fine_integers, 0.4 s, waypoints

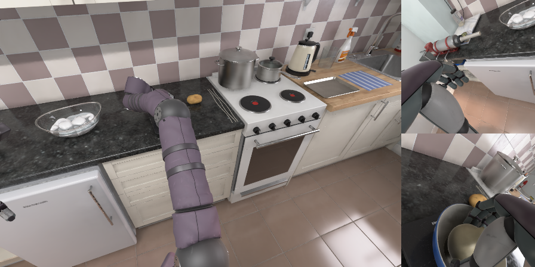R 565 -779 65, -3 -17 -99, -18 -97 17, 63, tips 14 3 140, 21 80 140, 4 82 141, -13 79 136, -28 76 121. L 483 -78 300, 0 0 -100, -100 0 0, 114, tips 15 24 137, 21 -109 141, 4 -109 141, -13 -110 136, -28 -111 118. Camera 9 -78 670, 32 -67 -67, -90 -43 0
56516,-77878,6522,29592,-2650,-230,6322,1441,286,14008,2113,7970,14046,410,8246,14088,-1268,7942,13586,-2764,7588,12090,48329,-7829,29953,22219,-22209,-35,11420,1505,2438,13741,2105,-10924,14062,403,-10931,14050,-1255,-10998,13595,-2807,-11108,11815

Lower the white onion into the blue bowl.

56516,-77900,6109,29590,-2517,-159,4915,1441,3487,13508,2006,6094,13654,385,7014,13783,-1245,7410,13498,-2765,7572,12089,48312,-7823,29977,22221,-22208,-14,11420,1505,2438,13741,2106,-10924,14063,403,-10931,14050,-1255,-10998,13595,-2807,-11108,11815
